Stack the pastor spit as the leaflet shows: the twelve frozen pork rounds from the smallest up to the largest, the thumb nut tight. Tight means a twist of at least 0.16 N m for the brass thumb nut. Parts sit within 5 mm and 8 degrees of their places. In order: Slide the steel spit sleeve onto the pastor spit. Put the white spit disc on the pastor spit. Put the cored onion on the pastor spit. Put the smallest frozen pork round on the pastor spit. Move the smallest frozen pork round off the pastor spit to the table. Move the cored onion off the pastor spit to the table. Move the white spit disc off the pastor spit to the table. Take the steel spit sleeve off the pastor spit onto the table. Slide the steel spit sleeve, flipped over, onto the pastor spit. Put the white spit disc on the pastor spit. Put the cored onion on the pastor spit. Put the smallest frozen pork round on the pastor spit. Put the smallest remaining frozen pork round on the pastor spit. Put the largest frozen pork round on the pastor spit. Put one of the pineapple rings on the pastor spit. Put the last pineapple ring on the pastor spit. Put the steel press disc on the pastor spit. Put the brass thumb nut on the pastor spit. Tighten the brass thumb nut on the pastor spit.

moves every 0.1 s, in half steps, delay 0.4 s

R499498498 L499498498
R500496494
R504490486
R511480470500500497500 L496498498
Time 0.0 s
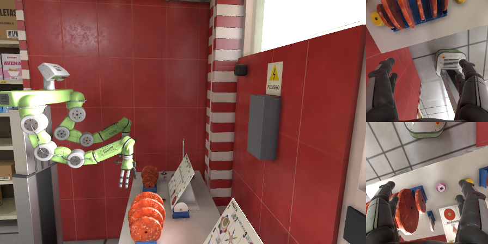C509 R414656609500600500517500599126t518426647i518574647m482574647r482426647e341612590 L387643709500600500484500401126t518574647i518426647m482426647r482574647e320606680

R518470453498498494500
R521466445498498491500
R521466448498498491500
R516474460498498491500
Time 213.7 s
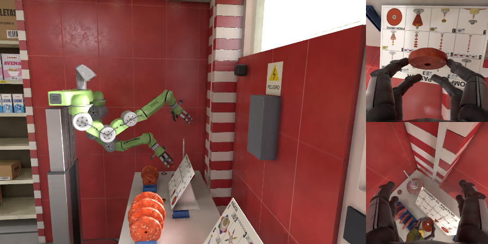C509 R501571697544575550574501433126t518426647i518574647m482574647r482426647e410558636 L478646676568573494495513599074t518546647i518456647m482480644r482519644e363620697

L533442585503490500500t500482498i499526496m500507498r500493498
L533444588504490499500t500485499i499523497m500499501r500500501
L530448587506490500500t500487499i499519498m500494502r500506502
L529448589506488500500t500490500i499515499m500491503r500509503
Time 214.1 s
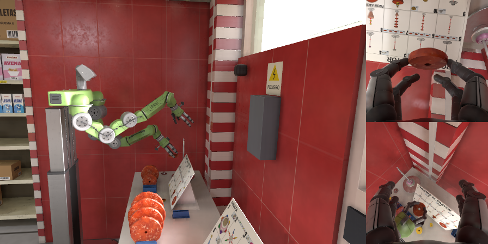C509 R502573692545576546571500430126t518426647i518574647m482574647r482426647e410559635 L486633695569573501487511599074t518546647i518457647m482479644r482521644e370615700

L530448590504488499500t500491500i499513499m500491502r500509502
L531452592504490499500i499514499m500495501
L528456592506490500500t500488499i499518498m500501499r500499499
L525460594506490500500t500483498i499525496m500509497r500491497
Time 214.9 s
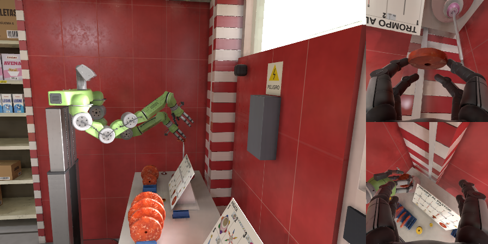C509 R502573692545576546571500430126t518426647i518574647m482574647r482426647e410560635 L500613734567573515472505596074t518547647i518456647m482476645r482524645e389599713

L497504537t500491500i498515499m500491503r500509503
L496504517502498499500t500492500i498513499m500490502r500509502
L495502504i498513499m500494501
Lt500488499i498518498m500501499r500499499
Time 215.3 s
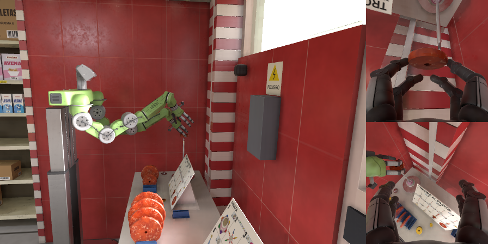C509 R502573693545576546571500430126t518426647i518574647m482574647r482426647e410560635 L505608754565573522466502594074t518546646i518456647m482484643r482515642e395592721

Lt500484498i498524496m500509497r500491497
Lt500482498i498527495m500512496r500489496
Li498526496m500508498r500492498
Lt500485499i498523497m500501501r500499501
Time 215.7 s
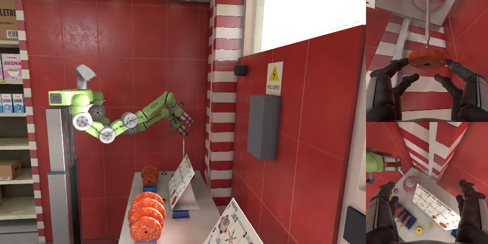C509 R502573693545577546571500430126t518426647i518574647m482574647r482426647e410560635 L505609760564572524464501593074t518547647i518456647m482474645r482525645e395592723

L496496495t500487499i498519497m500494502r500505502
Lt500490500i498515499m500491503r500509503
L496496495t500492500i498513499m500490502r500510502
Li498513499
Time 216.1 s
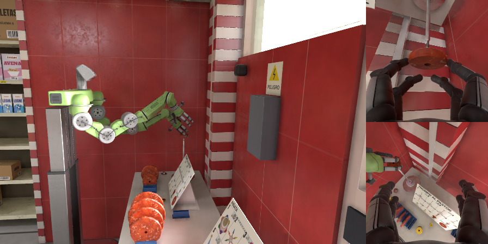C509 R502573692545577546571500430126t518426647i518574647m482574647r482426647e410560635 L505609760565572525464501593073t518546646i518456647m482485642r482515642e395592723

Lt500489500i498517499m500500499r500500499
Lt500484499i498524497m500509498r500491498
L497502497t500482498i498527495m500512496r500488496
L496506495t500482498i498527495m500509497r500491497
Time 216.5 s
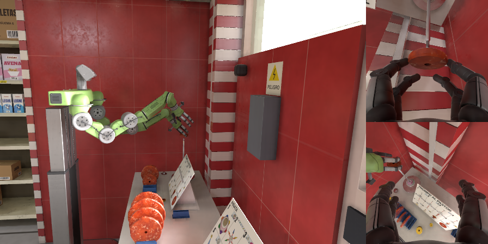C509 R502573692545577546571500430126t518426647i518574647m482574647r482426647e410560635 L505609760565572525464501593074t518546646i518456647m482477645r482523645e395592722

L495512494t500483498i498524496m500502499r500498499
L495512494t500486499i498520497m500496502r500504502
L495514497t500488499i498517498m500492503r500508503
L496514498t500490500i498515499m500492503r500508503
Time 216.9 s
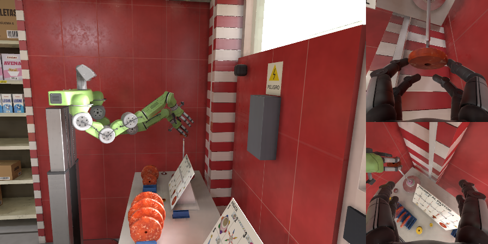C509 R502573693545577546571500430126t518426647i518574647m482574647r482426647e410560635 L505610760565572525464501593074t518546647i518456647m482482643r482518643e395592722

L497516497t500491500i498515499m500494502r500506502
L497516497t500489499i498517498m500499500r500501500
L497514497t500486499i498522497m500505498r500495498
L496508498t500484499i498524497m500507498r500493498
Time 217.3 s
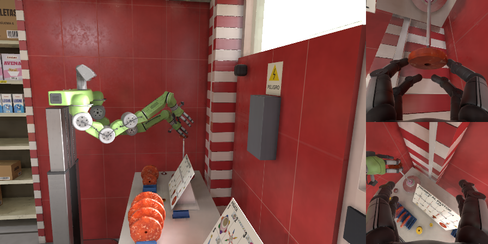C509 R502573692545577546571500430126t518426647i518574647m482574647r482426647e410560635 L504613759565572524464501593074t518546646i518456647m482481644r482519644e394594722

L497502497i498523497
Lt500485499i498522497m500502500r500498500
Lt500487499i497520498m500497501r500503501
Lt500489499i497517498m500495501r500505501
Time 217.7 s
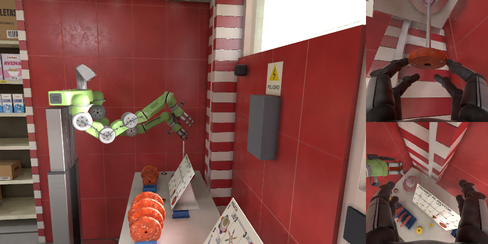C509 R502573693545577546571500430126t518426647i518574647m482574647r482426647e410560635 L504617759565572524464501593074t518546647i518456647m482478645r482522644e393596722

Lt500491500i497514499m500493502r500507502
L496500498i497514499m500495501r500505501
L496504498t500488499i497519498m500500499r500500499
L497510497t500485499i497523497m500506498r500494498
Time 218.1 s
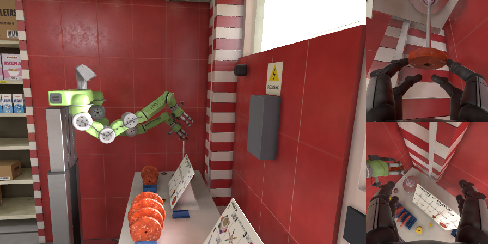C509 R502573692545577546571500430126t518426647i518574647m482574647r482426647e410560635 L504617759565572525464501593074t518546647i518456647m482482644r482518644e393596722

L497516497t500482498i497526495m500509497r500491497
L497522497i497527495
L497526497t500483499i497524497m500503500r500497500
L497540497t500486499i497521498m500497502r500503502
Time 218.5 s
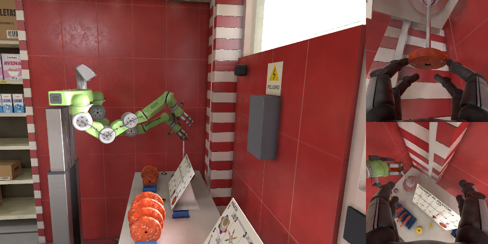C509 R502573692545577546571500430126t518426647i518574647m482574647r482426647e410560635 L504618759565572524464501593074t518546647i518456647m482476645r482523645e393596722

L497554497t500488499i497518498m500494502r500507502
L496570498t500490500i497515499m500492502r500508502
L496582498t501491500i497514499m500493502r500507502
L496592498t501490500i497515499m500497501r500503501
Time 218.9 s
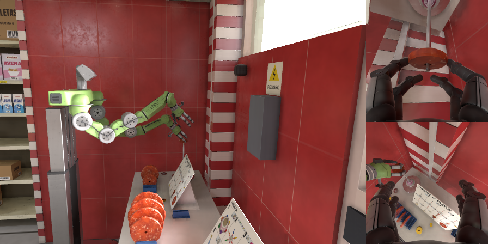C509 R502573692545577546571500430126t518426647i518574647m482574647r482426647e410560635 L504623759565572524464501593074t518546647i518457647m482484642r482515642e392599721

L497590497t500486499i497521497m500504499r500495499
L497590497t500483498i497525496m500508497r500491497
L497590497i497525496
L497590497t500485499i497522497m500503499r500498499
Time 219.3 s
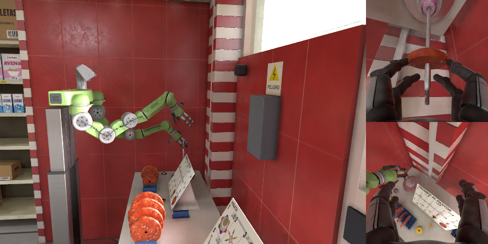C509 R502573692545577546571500430126t518426647i518574647m482574647r482426647e410560635 L504638759564573524464501593074t519547647i518456647m482477645r482523645e391604721

L497588497t500488499i497519498m500497501r500504501
L497578497t500490499i497516498m500494502r500507502
L496564498t500491500i497515499m500493502r500507502
L496548498t500490500i497516499m500496501r500504501
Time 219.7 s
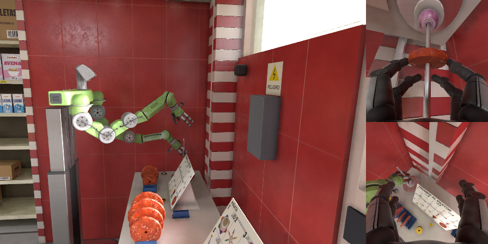C509 R502573693545577546571500430126t518426647i518574647m482574647r482426647e410560635 L504658759564573524464501593074t519546646i518456647m482482643r482517643e390610721

L496532498i498515499m500501500r500499500
L496518495t500496500i499506500m500502500
L497508497t500501500i500499500m500501500r500499500
Li500499500m500499500r500501500
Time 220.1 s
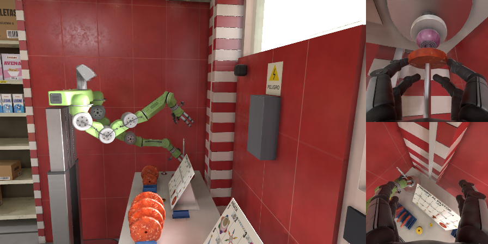C509 R502573693545576546571500430126t518426647i518574647m482574647r482426647e410560635 L504676759564573524464501593074t519546646i518456647m482478645r482522645e392612721

Lt500502500i500499500m500498500r500502500
Lt500502500i500498500m500497500r500503500
Lt500504500i500496500m500494500r500506500
Lt500509500i500491500m500482501r500518501
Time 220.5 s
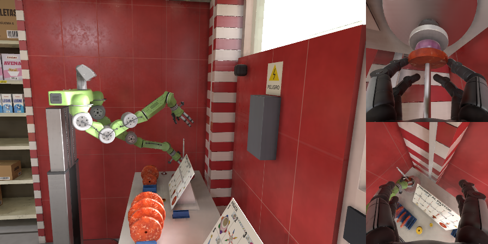C509 R502573693545577546571500430126t518426647i518574647m482574647r482426647e410560635 L504681759565572524464501593075t519547647i518456647m482478645r482522645e393612722

Lt499509500i500490500m500475502r500525502
Lt499505500i500494500m500478501r500523501
Lt499500500i500499499m500486500
Lt500497500i500503500
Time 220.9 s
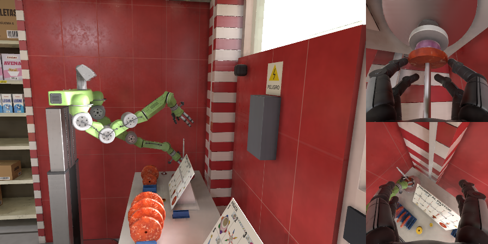C509 R502573692545577546571500430126t518426647i518574647m482574647r482426647e410560635 L504682759565572524464501593082t519550647i518453647m482475645r482525645e393612722

L493492495t500496500
L486486493t500496500
L475478490
L467468486t500499500
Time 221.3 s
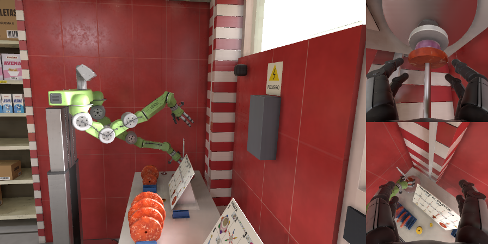C509 R502573692545577546571500430126t518426647i518574647m482574647r482426647e410560635 L504682759565572524464501593098t518558647i518444647m482451647r482549647e393612722

L457464484
L450466482t500499500m500502500r500498500
L445470479t500493500i500506499m500508500r500492500
L439472478498498501500t500488500i500511499m500512500r500487500
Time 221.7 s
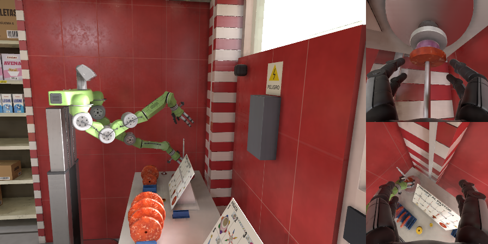C509 R502573693545577546571500430126t518426647i518574647m482574647r482426647e410560635 L502679758564572525464501593090t518553647i518447647m482447647r482553646e389614720

L423478481492498509500i500511500m500512500r500487500
L406486486489498518500t500493500i500513500m500512500r500488500e447516490
L400492488483498523500t500496500i500512500m500512500r500488500
L400496488478498527500t500496500i500512500m500512500r500488500
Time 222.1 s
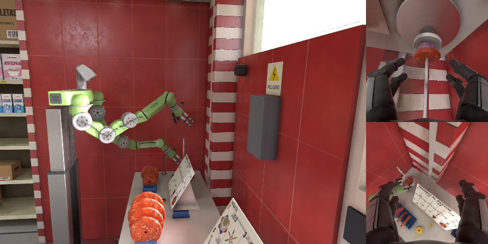C509 R502573692545577546571500430126t518426647i518574647m482574647r482426647e410560635 L492672755565572525464501593087t518551647i518448647m482450647r482550646e378620717

L402494487478500530500t500491500i500512500m500512500r500488500
L403494485476504531500t500488500i500512500m500512500r500489500
L408490484476508531500t500488500i500506500m500505500r500496500
L413486485476512531500t500488500i500505500m500505500r500496500
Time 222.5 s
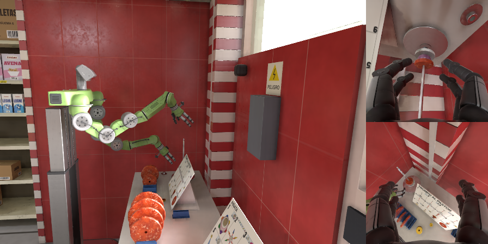C509 R502573692545577546571500430126t518426647i518574647m482574647r482426647e411560635 L473669751556580519462504592060t518540647i518464646m482465647r482535646e365624714

L417482487478518530500t500498499i500503499m500504499r500496499
L421480491479522528500t500495498i500511497m500511497r500489497
L428484499482526526500t500499500i500500501m500501500r500501500
L436490505487530525500t500494499i500505499m500505499r500496499
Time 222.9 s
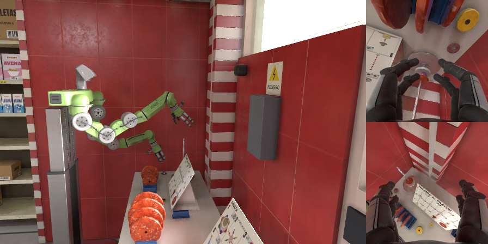C509 R502573692545577546571500430126t518426647i518574647m482574647r482426647e411560635 L455668748541591506462511592038t518530647i518476646m482477647r482523646e358621714

L451510510491528521500t500502501i500497502m500495502r500504502
L466532516495526515500t500500501i500498501m500496501
L482538513498516510500
L494528505
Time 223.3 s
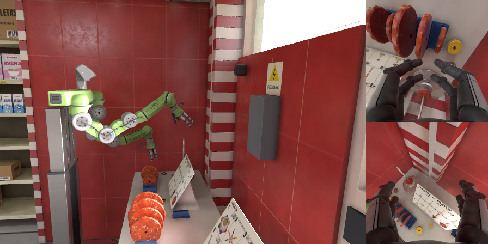C509 R502573692545576546571500430126t518426647i518574647m482574647r482426647e411560635 L436665746520597487474519595022t518521646i518483645m482485645r482516645e357616716

L497514500500502500500
hold
hold
hold
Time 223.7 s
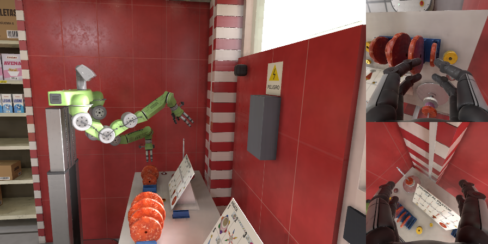C509 R502573693545577546571500430126t518426647i518574647m482574647r482426647e411560635 L428670749507598480488521597024t518521647i518481647m482481646r482519647e359615719

L499510498
L502526499
L502542499501500502500
L502550499
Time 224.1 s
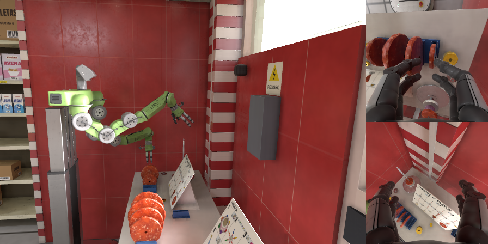C509 R502573692545576546571500430126t518426647i518574647m482574647r482426647e410560635 L428672749506598480489521597024t518520647i518480647m482480647r482519647e359616719

L502548499
L500538497
L497530497
L499522498t500498500i500502500m500502500r500498500
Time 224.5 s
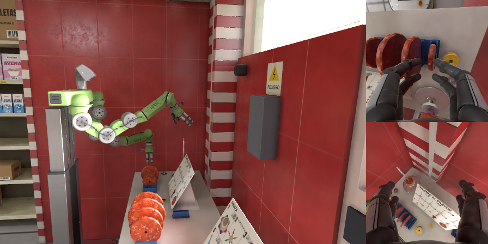C509 R502573692545577546571500430126t518426647i518574647m482574647r482426647e411560635 L428677749506598480489521597024t518520647i518480647m482480647r482519647e360618720

L499516498t500496499i500506499m500505499r500495499
L499512498t500491497i500513496m500512496r500488496
Lt500499500i500500499m500501500r500501500
Lt500502501i500496501m500497501r500503501
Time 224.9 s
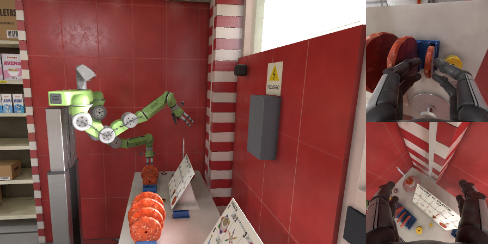C509 R502573693545577546571500430126t518426647i518574647m482574647r482426647e411560635 L429686749505598480489521597024t518520647i518480647m482480647r482519647e360621720

L497498497t500503502m500496502r500504502
Lt500502501m500498501r500502501
Lt500497500i500502500m500502500r500498500
L499500498t500494500i500505500m500505500r500494500
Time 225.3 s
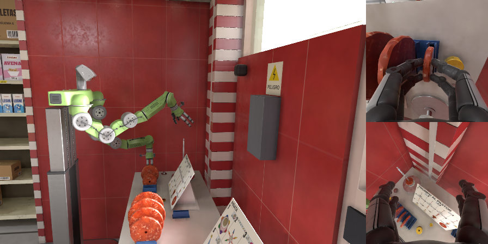C509 R502573692545577546571500430126t518426647i518574647m482574647r482426647e411560635 L429689749506598480489520597013t518515645i518486645m482485645r482514645e360622720

Lt500494500m500505500
Li500505500m500505500r500494500
Lt500493497i500509496m500510496r500490496
L497500497t500480489i500527485m500527485r500473485
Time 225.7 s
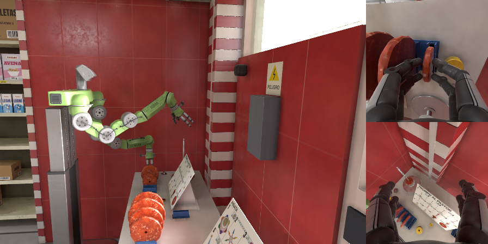C509 R502573692545577546571500430126t518426647i518574647m482574647r482426647e411560635 L429689749506598480489520597017t518516647i518483646m482483647r482517647e360622720

Lt500469481i500541472m500541472r500459471
Lt500467479i500544469m500544468r500457468
L499496496t500469480
L499484496
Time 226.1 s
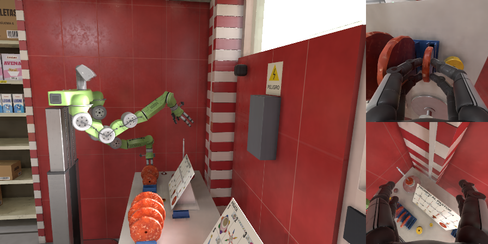C509 R502573692545577546571500430126t518426647i518574647m482574647r482426647e411560635 L429689749506598480489520597011t518513647i518486647m482486647r482513647e360622720

L497470497r500458470
L497446497i500543469
L500424500
L512412505
L527412513497500500500
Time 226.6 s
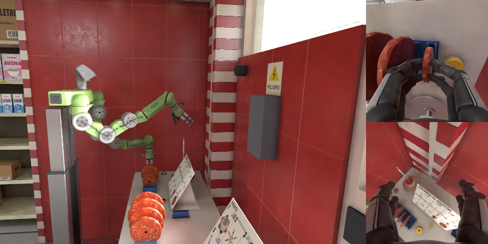C509 R502573693545577546571500430126t518426647i518574647m482574647r482426647e411560635 L429689749505598481489520597008t518511646i518487646m482487646r482511646e360622720

L551422514493498495500
L570432508490494488500
L580446495483492480500
L578456480478488474500
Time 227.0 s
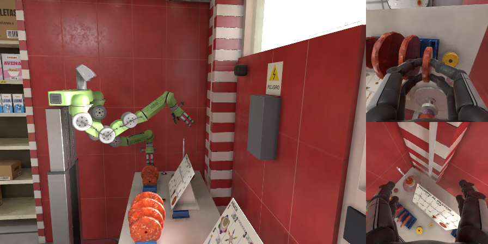C509 R502573692545577546571500430126t518426647i518574647m482574647r482426647e411560635 L430675749506598481489520597008t518511646i518487646m482487646r482511646e360617720

L570462474477486470500
L566460472477486470500
L562460474477486473500
L560458475475484471500
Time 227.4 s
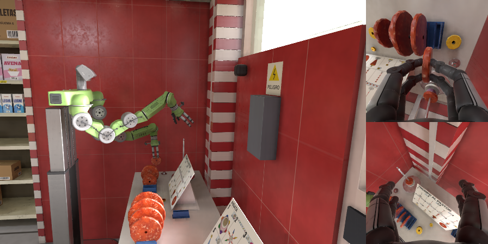C509 R502573693545577546571500430126t518426647i518574647m482574647r482426647e411560635 L444661751515595473488528595008t518511646i518487646m482487646r482511646e370609726

L556458479475484471500
L552454484477484473500
L548452485475484474500
L545452488475482474500
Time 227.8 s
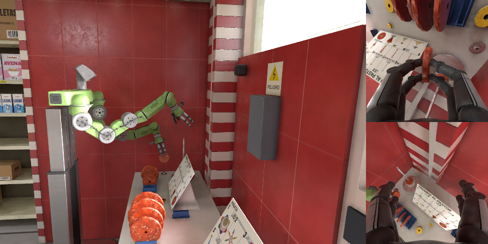C509 R502573692545576546571500430126t518426647i518574647m482574647r482426647e410560635 L460652745536585460486547587008t518511646i518487646m482487646r482511646e373608728

L540450492475482474500
L537450494474480475500
L533450498475480477500
L528450502475480477500
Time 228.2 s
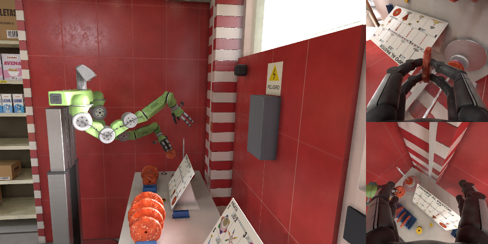C509 R502573693545577546571500430126t518426647i518574647m482574647r482426647e410560635 L472643742555568452487564576008t518511646i518487646m482487646r482511646e373608729

L526448506473480478500
L525450510473480478500
L520452514475480480500
L514456517473480481500
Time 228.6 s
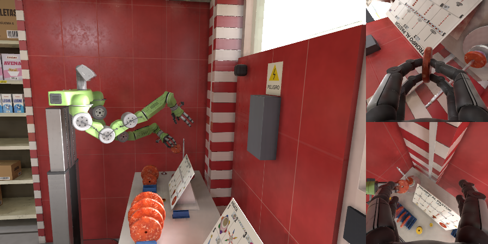C509 R502573692545577546571500430126t518426647i518574647m482574647r482426647e410560635 L481632741572548450490579561008t518511646i518487646m482487646r482511646e372610729

L511458519473480481500
L510462523473480481500
L505464527472478482500
L502470530471478485500
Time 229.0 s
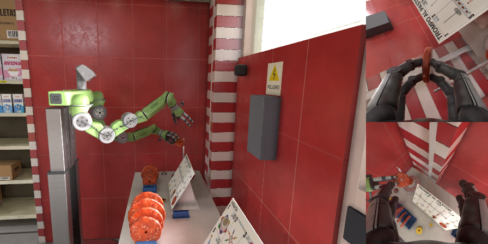C509 R502573693545577546571500430126t518426647i518574647m482574647r482426647e410560635 L488621744585526454495590543008t518511646i518487646m482487646r482511646e371612729

L500478531471478485500
L502486533471480485500
L506502532473480487500
L511514528477482488500
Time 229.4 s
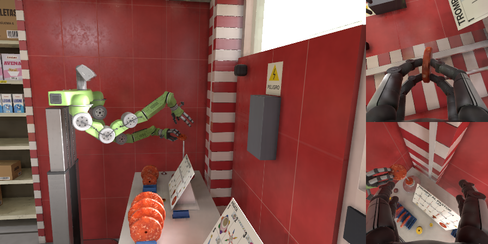C509 R502573692545577546571500430126t518426647i518574647m482574647r482426647e410560635 L491613749593506464502597523008t518511646i518487646m482487646r482511646e369615727

L512522514484488493500
L510518502
L503508497499498498500
L499500496
